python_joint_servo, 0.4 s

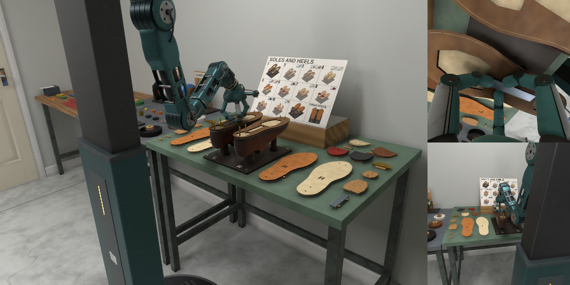R joints -13 7 117 -11 -82 -166, 475 64 138, 8 0 -100, -99 7 -8, 20, tips 0 -19 136, 14 8 136, -17 10 137. Torso joints 761. Base. Camera -479 -879 553, 61 71 -35, 74 -67 -6
arm.servo_j([-0.221, 0.131, 2.048, -0.199, -1.427, -2.901])
arm.gripper.move(0.020)
arm.move_thumb(0.000, -0.019, 0.136)
arm.move_index(0.014, 0.008, 0.136)
arm.move_middle(-0.017, 0.010, 0.137)
torso.move(0.761)
base.move(0.000, 0.000, 0.000)

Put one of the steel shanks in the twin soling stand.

arm.servo_j([-0.222, 0.132, 2.047, -0.199, -1.428, -2.900])
arm.move_thumb(0.000, -0.020, 0.136)
arm.move_index(0.015, 0.008, 0.137)
arm.move_middle(-0.018, 0.010, 0.137)
